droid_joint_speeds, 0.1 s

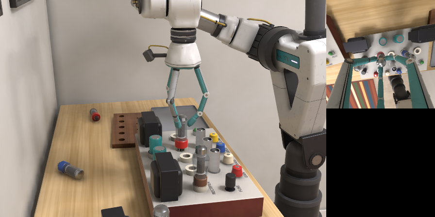R joints 119 16 -91 99 -69 92 37, 417 75 204, 0 0 -100, -69 -72 0, 24, tips 0 -17 199, 18 10 199, -15 9 199. Torso joints 266. Base. Camera 679 944 570, -22 -91 -34, -97 24 -1

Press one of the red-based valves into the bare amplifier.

[0.01, -0.05, -0.10, 0.10, -0.02, -0.15, 0.11, 0.95, 0.000, -0.014, 0.010, 0.000, 0.000, 0.000, 0.003, 0.015, 0.005, -0.010, 0.000, 0.000, 0.00]
